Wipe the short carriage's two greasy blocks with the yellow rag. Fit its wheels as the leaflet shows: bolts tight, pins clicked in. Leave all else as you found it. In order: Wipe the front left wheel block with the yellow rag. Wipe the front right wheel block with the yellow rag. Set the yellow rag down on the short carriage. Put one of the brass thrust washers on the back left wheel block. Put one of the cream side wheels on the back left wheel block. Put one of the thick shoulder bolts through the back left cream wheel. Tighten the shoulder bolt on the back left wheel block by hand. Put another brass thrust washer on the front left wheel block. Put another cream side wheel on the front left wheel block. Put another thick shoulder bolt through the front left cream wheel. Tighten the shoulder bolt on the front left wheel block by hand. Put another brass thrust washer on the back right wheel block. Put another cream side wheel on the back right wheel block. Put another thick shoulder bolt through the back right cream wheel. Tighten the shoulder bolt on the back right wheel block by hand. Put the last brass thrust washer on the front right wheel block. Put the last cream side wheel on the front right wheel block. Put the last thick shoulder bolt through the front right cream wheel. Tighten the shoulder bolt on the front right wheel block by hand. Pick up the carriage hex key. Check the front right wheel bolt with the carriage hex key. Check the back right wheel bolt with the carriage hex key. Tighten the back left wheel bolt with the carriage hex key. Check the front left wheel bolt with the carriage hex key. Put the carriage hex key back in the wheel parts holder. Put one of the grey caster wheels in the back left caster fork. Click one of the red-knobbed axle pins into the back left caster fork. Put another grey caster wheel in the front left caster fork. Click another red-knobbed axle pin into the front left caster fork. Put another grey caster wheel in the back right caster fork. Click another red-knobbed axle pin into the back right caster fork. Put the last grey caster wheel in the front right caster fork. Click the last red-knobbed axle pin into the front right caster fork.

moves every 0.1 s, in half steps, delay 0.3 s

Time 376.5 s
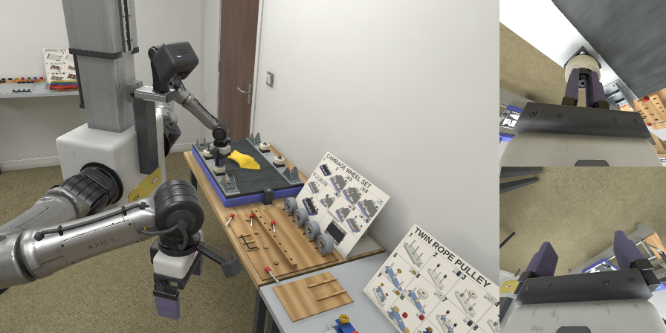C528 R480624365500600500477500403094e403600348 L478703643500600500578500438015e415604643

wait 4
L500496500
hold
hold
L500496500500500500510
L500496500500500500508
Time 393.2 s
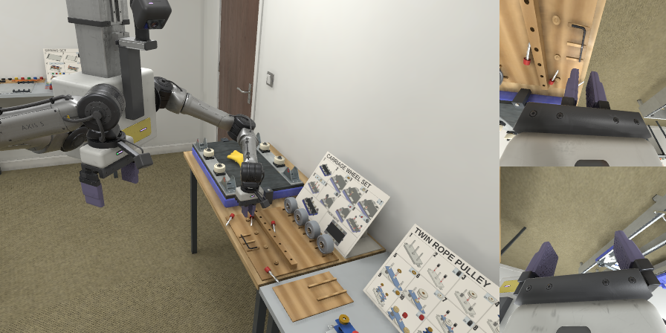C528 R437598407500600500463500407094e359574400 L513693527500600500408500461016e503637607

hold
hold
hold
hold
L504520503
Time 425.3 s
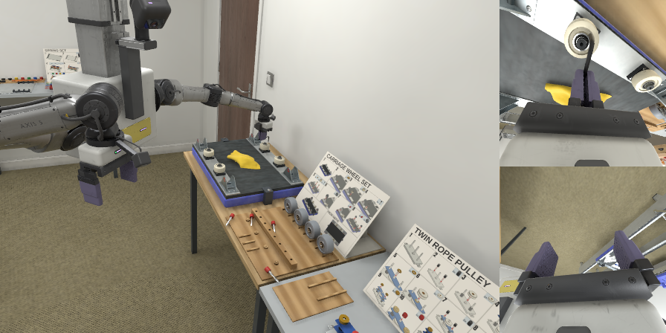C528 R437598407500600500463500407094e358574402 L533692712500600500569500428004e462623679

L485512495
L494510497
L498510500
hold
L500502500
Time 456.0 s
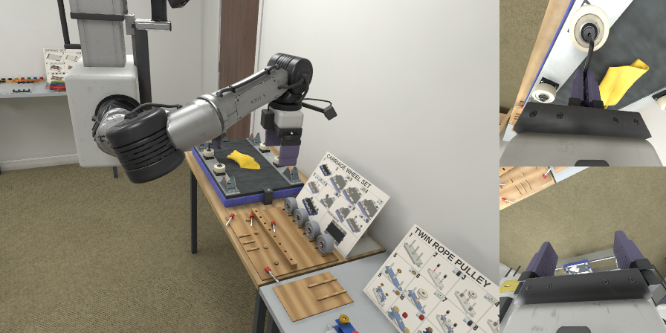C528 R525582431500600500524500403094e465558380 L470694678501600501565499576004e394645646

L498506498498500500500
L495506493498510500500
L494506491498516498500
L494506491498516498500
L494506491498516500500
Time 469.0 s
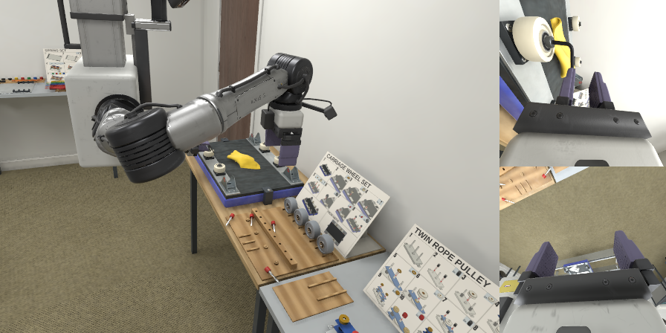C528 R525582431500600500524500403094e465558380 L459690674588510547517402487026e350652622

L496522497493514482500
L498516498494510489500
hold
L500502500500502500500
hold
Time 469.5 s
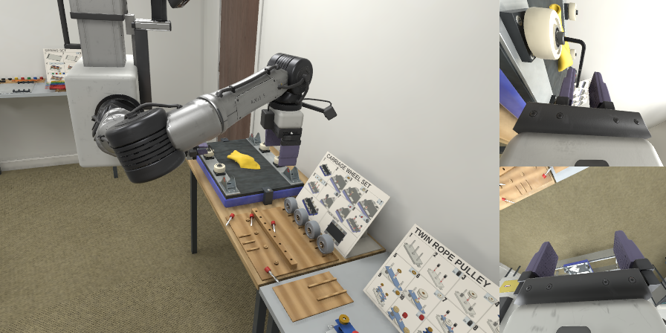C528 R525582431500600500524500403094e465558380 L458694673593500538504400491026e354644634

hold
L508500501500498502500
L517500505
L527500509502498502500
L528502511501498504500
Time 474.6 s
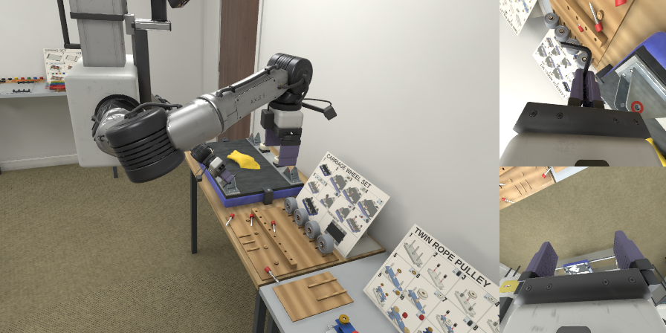C528 R525582431500600500524500403094e465558380 L495694586575555463477574563005e401636653

L532550392482448568500
L531550394490444567500e592556382
L531548398499440565500e592546370
L531544404507438560500e589536355
L527542405514438557500e581524344
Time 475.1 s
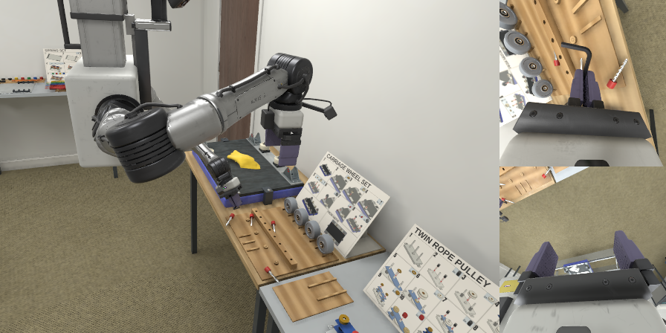C528 R525582431500600500524500403094e465558380 L505708557547583471417553519005e428649634

L524536413519444550500e571508344
L518526434518456536500e553496373
L509516459512470523500
L503508484506486511500
hold
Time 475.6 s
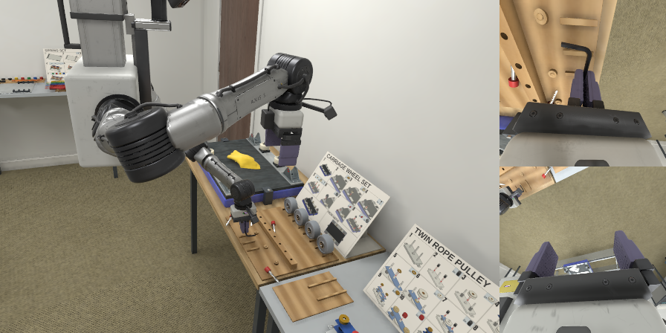C528 R525582431500600500524500403094e465558380 L512719532507600495405505470005e451657595

hold
hold
L500512500500500498500
L500522500501500496500
L500530500
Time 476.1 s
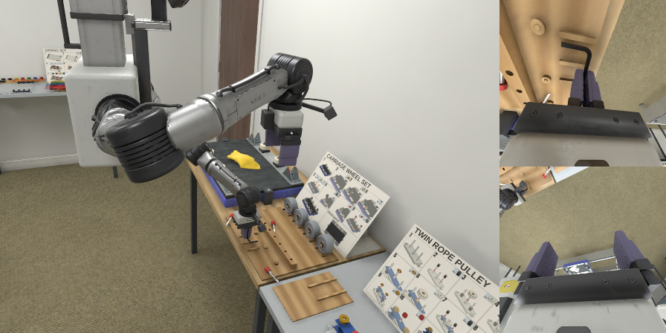C528 R525582431500600500524500403094e465558380 L513721529500600500408500461005e455656583

L500530500501500496500
L500522500
L500512500
hold
hold
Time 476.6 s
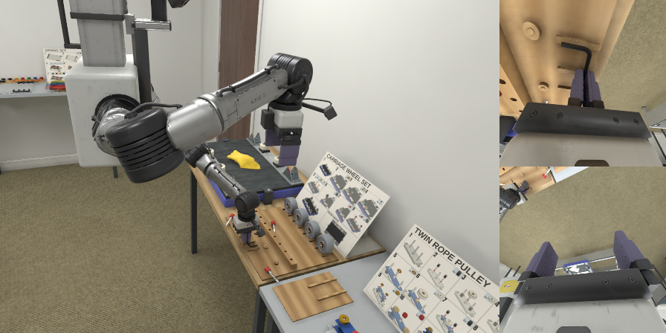C528 R525582431500600500524500403094e464558380 L513727529502600500408502461005e454657581

hold
L500500500500500500513
hold
hold
hold
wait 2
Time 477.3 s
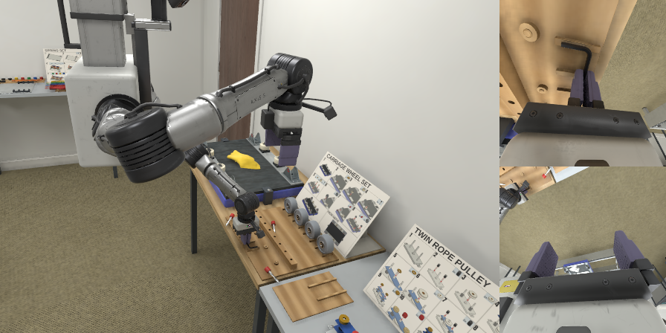C528 R525582431500600500524500403094e465558380 L513728529503600500408503461005e454658581

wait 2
L500498500
L500492500
L500484500
L500470500
L500458500
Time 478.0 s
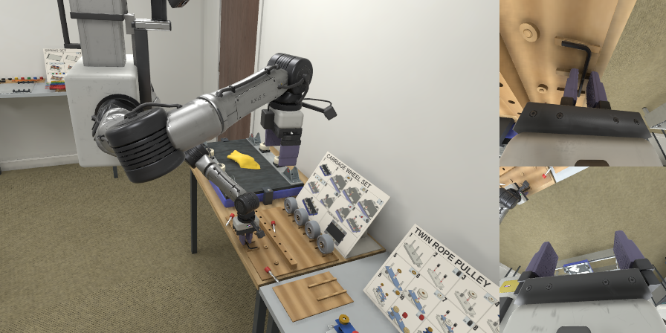C528 R525582431500600500524500403094e465558380 L513728529503600500408503461018e454658581

L500462502
L500472502e508492514
L498486500e509494508
hold
L500500500
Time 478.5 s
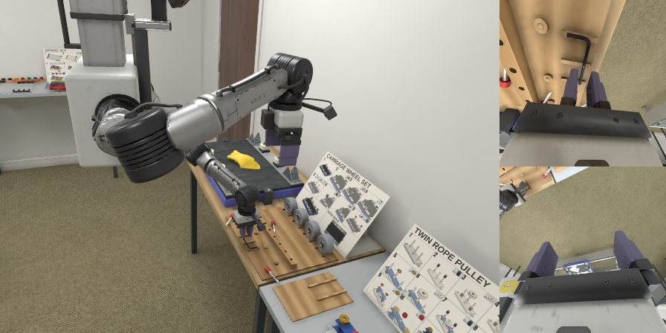C528 R525582431500600500524500403094e464558380 L513719529503600500408503461018e454657584

hold
hold
L500494500
L500490500
L500486500
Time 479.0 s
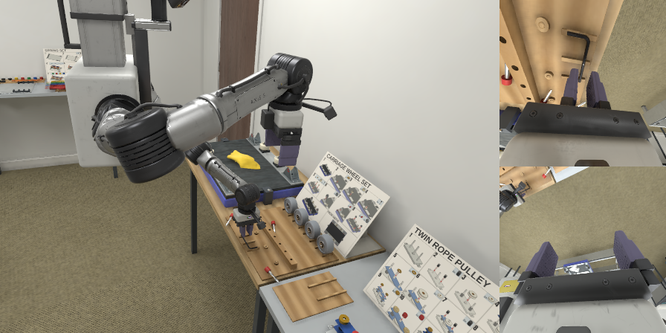C528 R525582431500600500524500403094e465558380 L513718529503600500408503461018e455656585

L500488500
L500492500
hold
hold
hold
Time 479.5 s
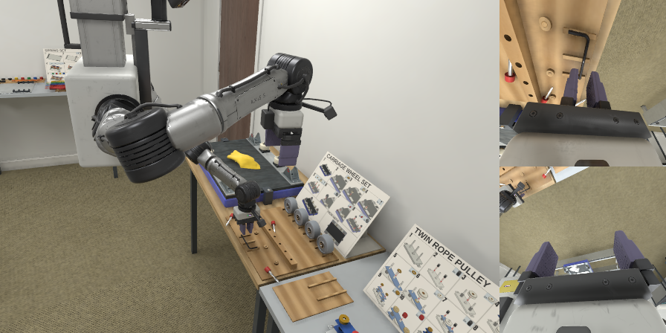C528 R525582431500600500524500403094e465558380 L513715529503600500408503461018e455656586

hold
L501492516502504500540
L502480537502506500540
L502466567500510500540
L502454590500514502540
L504446604500516502540e493472594
L505442609500518502540e491464596
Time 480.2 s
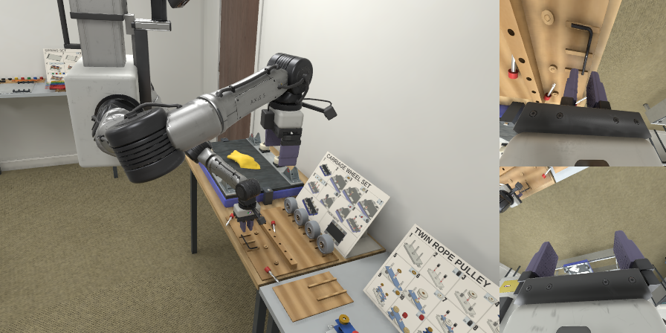C528 R525582431500600500524500403094e465558380 L513713532503600501407503463018e455655590

L504440613500518500540e485462593
L504440613500518500533e482460588
L504442613500518502500e481456582
L504442613500518502500e480454578
L504440613502518502500
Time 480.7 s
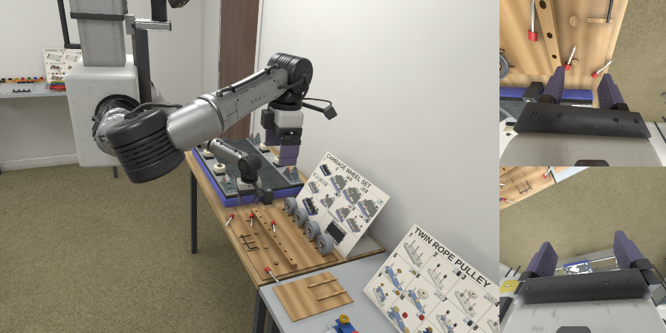C528 R525582431500600500524500403094e464558380 L514700557502600500403502476056e452648614

L502440612502518502500
L505440611500518500500
L505442611500518500500
L504442613500518502500
L504442613500518502500e477446547
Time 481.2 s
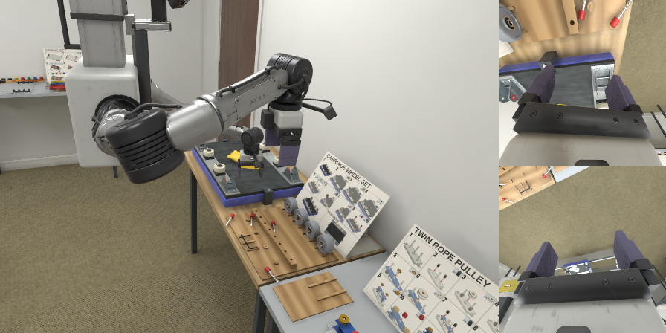C528 R525582431500600500524500403094e464558380 L515682590501600500400501495085e446636635

L504440613502518500500
L504440613502518500500
L503442610500518502500
L505442611500518502500
L503444606500518500500
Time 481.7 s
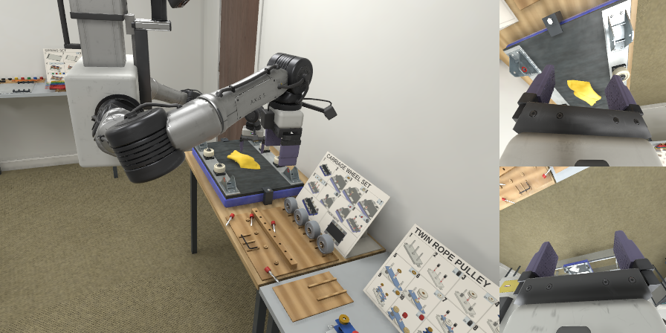C528 R525582431500600500524500403094e464558380 L516668618501600500401501510085e439622648

L503448598500516500500
L501462573500512500500
L502474547502508500500
L502488523
hold
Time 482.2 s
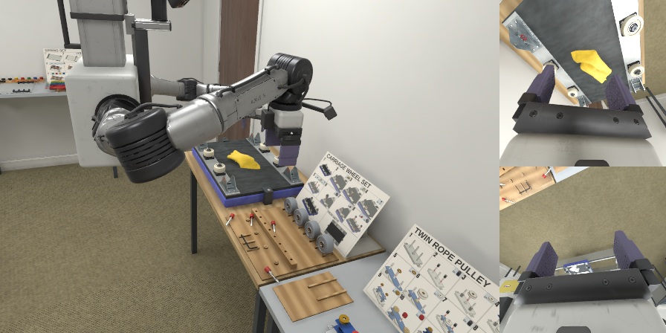C528 R525582431500600500524500403094e465558380 L517651650500600499404500528085e436612654

hold
hold
hold
hold
B500503494
B499508485
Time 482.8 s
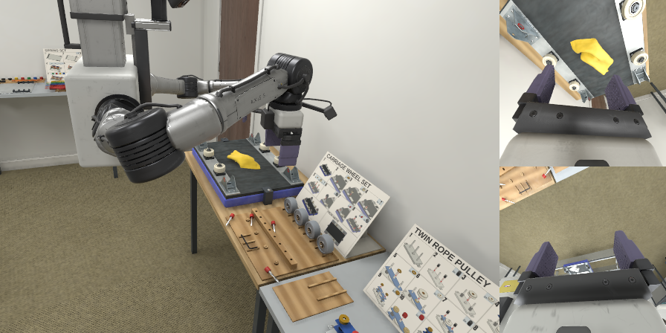C528 R525582431500600500524500403094e465558380 L517648656500600500405500532085e436609655

B498514474
B497519463
B495524453
B493529445
B491534438
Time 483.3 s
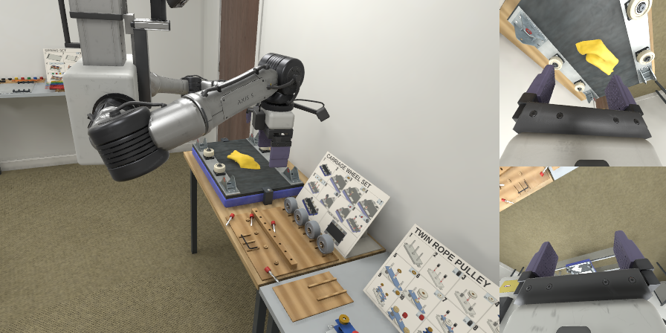C528 R519582428500600500519500402094e458558381 L523648653500600500407500537085e441609656

B488537431
B485539426
B483539423
B480539421
B478539420
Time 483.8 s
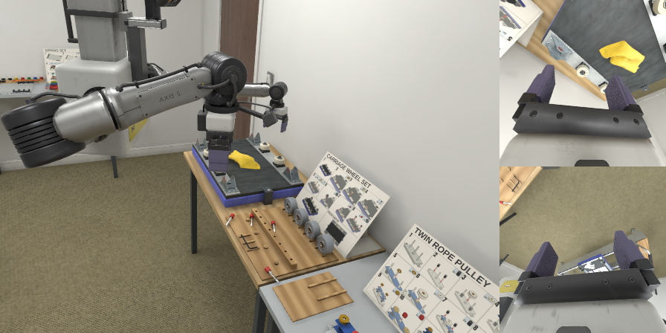C528 R492582420500600500499500400094e421558387 L542648640500600500416500555085e463609659

B476537422
B474533425
B474530429
B476526434
B477521441
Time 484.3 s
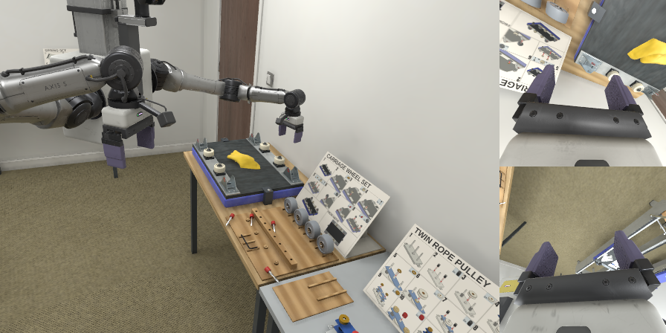C528 R441582418500600500467500406094e367558407 L558647611500600500438500579085e487609655

B479517449
B483514458
B487510468
B491506479
B496502490
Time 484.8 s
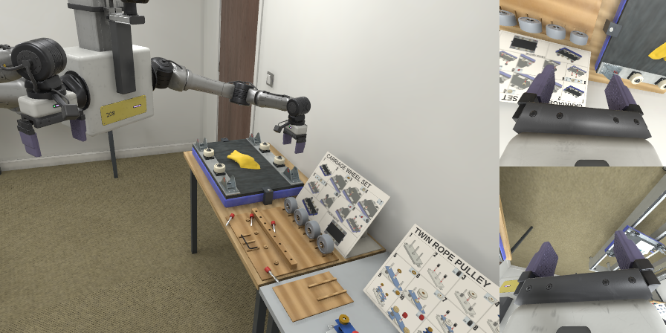C528 R404582424500600500448500414094e325558431 L558648588500600500456500590085e500609645

hold
hold
hold
hold
hold
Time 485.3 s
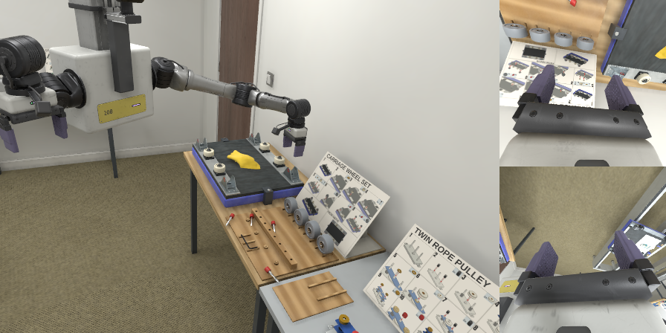C528 R392582426500600500442500418094e314558440 L557648579500600500462500593085e503609640

hold
R500504500 L500504500
R500514500e500514500 L500514500e500514500
R500526500e500528500 L500526500e500528500
R500538500e500538500 L500538500e500538500
R500546500e498544500 L500546500e500542500
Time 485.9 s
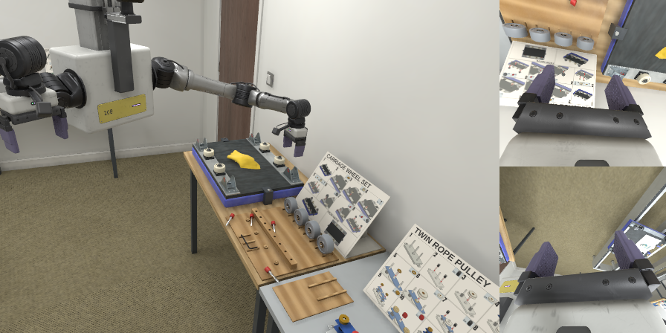C528 R392583427500600500442500418094e314558440 L557648580500600500462500593085e503609641

R500552500e498548500 L500552500e498546500
R500548500e498544500 L500548500e500544500
R500542500e500542500 L500542500e500542500
R500540500e500542500 L500540500e500542500
R500540500e500542500 L500542500e500542500
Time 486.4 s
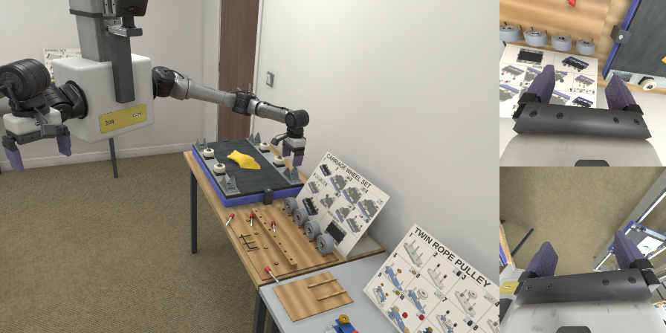C528 R392594426500600500442500418094e314568440 L557659580500600500462500593085e503619640

R500542500e500542500 L500542500e500542500
R500542500e500542500 L500542500e500542500
R500540500e500542500 L500540500e500542500
R500542500e500542500 L498542500e500544500
R500544500e500542500 L500544500e500544500
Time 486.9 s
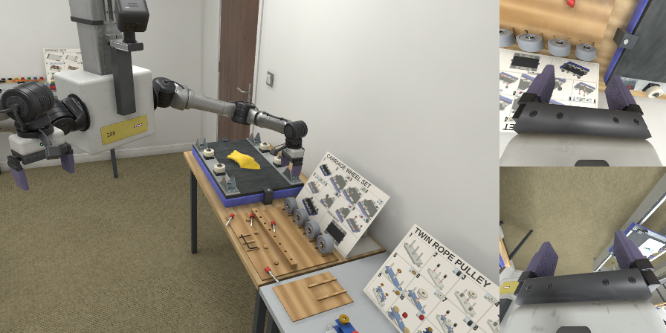C528 R392606426500600500442500418094e314580440 L557671580500600500462500593085e503631640

R500542500e500542500 L500542500e500542500
R500540500e500542500 L500540500e500540500
R500540500e500540500 L500540500e500540500
R500534500e500538500 L500534500e500538500
R500522500e502530502 L500524500e502532500
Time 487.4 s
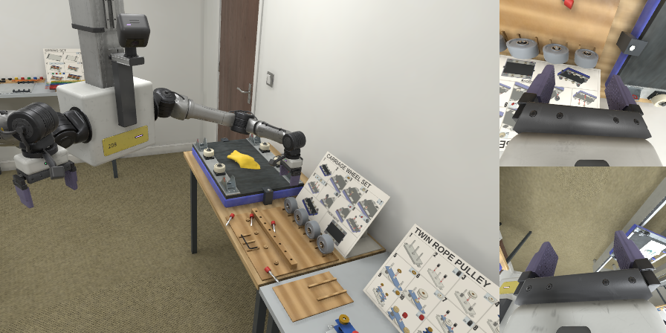C528 R392618426500600500442500418094e314591440 L557683580500600500462500593085e503643640

R500510500
hold
hold
hold
hold
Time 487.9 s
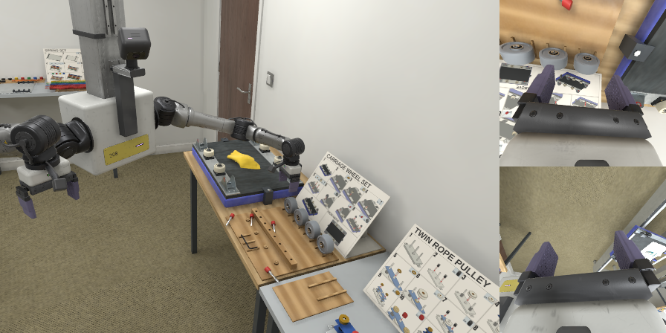C528 R391624427500600500442500418094e314600440 L557689580500600500462500593085e503651641

L509516508503500492500
L517534517507500483500
L527556529511500474500
L534570537514498466500
L531560532512498470500
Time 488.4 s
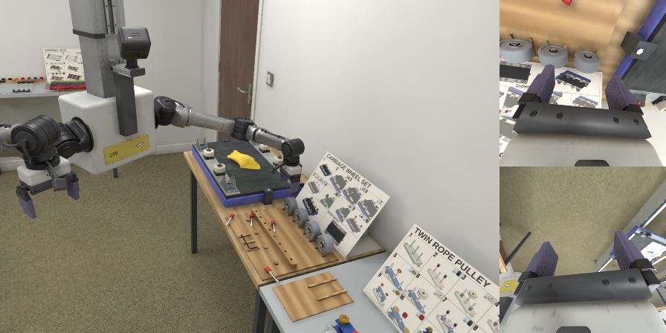C528 R392624426500600500442500418094e314599440 L559691581504600502462500593085e503651641

L522542522508500477500
L514522513504500487500
hold
L500500500
hold
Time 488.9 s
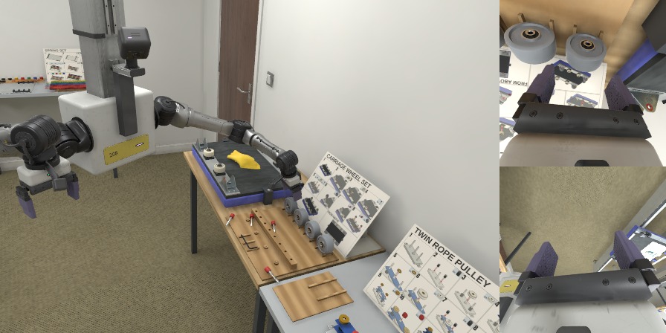C528 R391624427500600500442500418094e314600440 L565705588527596511461500592085e501656645

L500502500
L500518500
L498536500
L496548501
L498552500
L500548500
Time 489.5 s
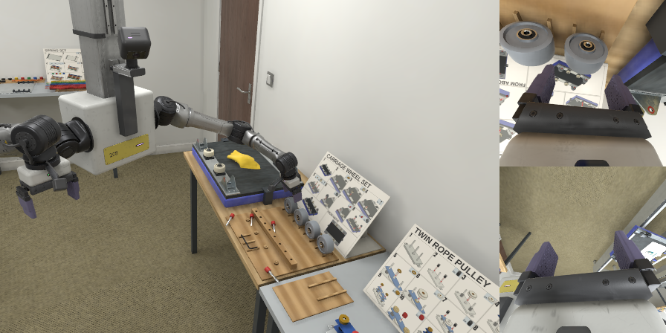C528 R392624427500600500442500418094e314600440 L566708588529595512461500592085e500657645

L500538500
L500526500
L500518500
hold
L500502500
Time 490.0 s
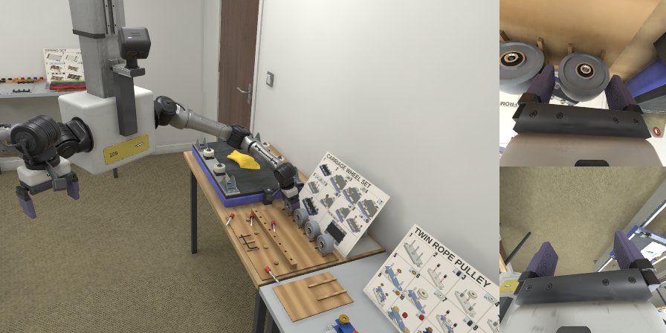C528 R391624426500600500442500418094e314600440 L566720588528595512461500592085e499662643

hold
hold
L500500500500500500460
L500500500500500500460
L500500500500500500460
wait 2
L500500500500500500460
L500500500502500500490
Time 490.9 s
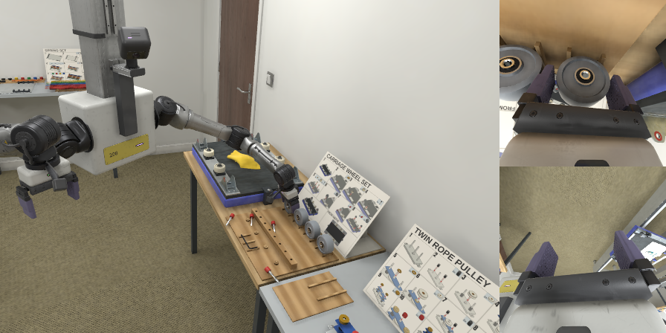C528 R391624426500600500442500418094e314600440 L566722588529595512461500592084e499663643

L500500500500500500490
L500500500500500500490
hold
hold
hold
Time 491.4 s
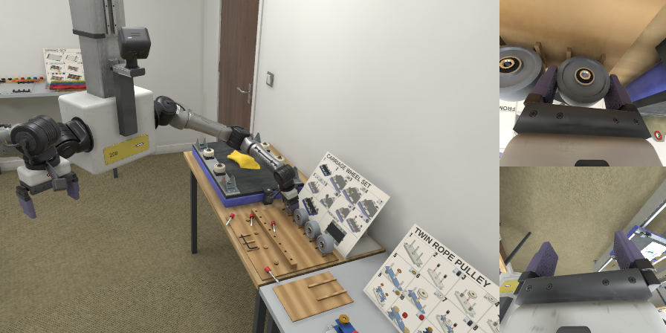C528 R391624426500600500442500418094e314600440 L566722588529595512461500592075e499663643

L500498500
L500494500
L500480500
L500460500e506478509
L499446508
L498438522
L489442549
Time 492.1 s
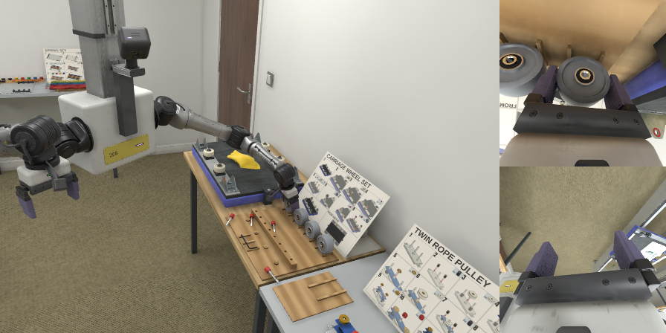C528 R391624426500600500442500418094e314600440 L565720588529595512461500592075e499662643

L482452580
L475464605
L471472619
L470474625
L470476625
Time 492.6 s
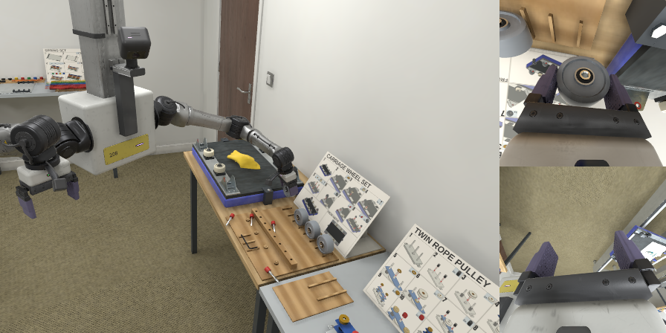C528 R392624426500600500442500418094e314600440 L562705601529595512461500592075e497654655

L470474625
L470474625
L471474625
L470474625
L469474627
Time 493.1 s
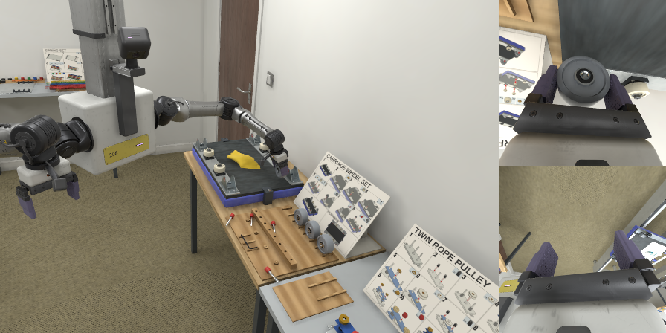C528 R391624426500600500442500418094e314600440 L554698634529595512461500592075e484640681

L469476627e438430542
L471480627e439438534
L470484625
L469488627
L469492627
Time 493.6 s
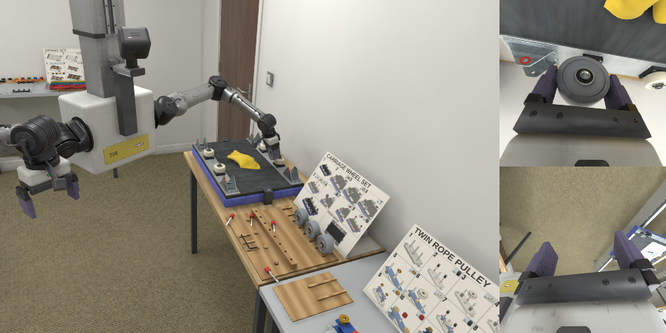C528 R391624427500600500442500418094e314600440 L546691668529595512461500592075e467619697

L469492627
L469492627
L469494627
L469496627
L469496629
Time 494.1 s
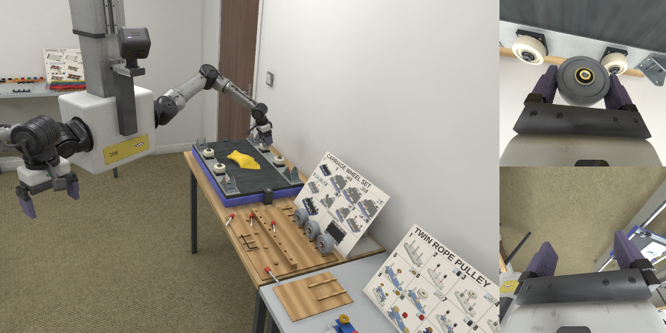C528 R391624426500600500442500418094e314599440 L538689702529595512461500592075e454606702

L469496627
L471498619
L473504607
L479508584
L488510553
